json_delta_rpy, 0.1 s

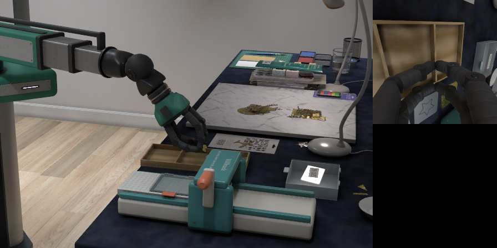R 755 379 59, 43 47 -77, 52 57 64, 0, tips 18 -6 147, 18 7 147, -18 5 147, -18 -8 146. Camera 2029 -420 621, -81 49 -32, 51 86 2

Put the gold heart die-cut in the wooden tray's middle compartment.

{"arm": {"position": {"x": 0.6, "y": 0.6, "z": -8.0}, "rotation": {"roll": -2.5, "pitch": 2.2, "yaw": 0.0}}}
